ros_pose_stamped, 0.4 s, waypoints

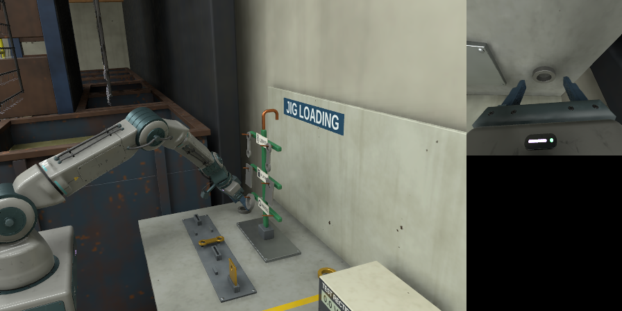R 758 296 37, 54 10 -84, -19 98 -1, 78. Base. Camera 274 -911 639, 34 89 -30, 93 -37 -5
pose: {position: {x: 0.7582, y: 0.2963, z: 0.0374}, orientation: {x: -0.091, y: 0.954, z: 0.024, w: 0.283}}
gripper: {position: 0.0778}
base: {forward: 0.0000, left: 0.0000, turn_left: 0.000}

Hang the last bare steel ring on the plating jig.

pose: {position: {x: 0.7704, y: 0.2982, z: 0.0181}, orientation: {x: -0.091, y: 0.954, z: 0.024, w: 0.284}}
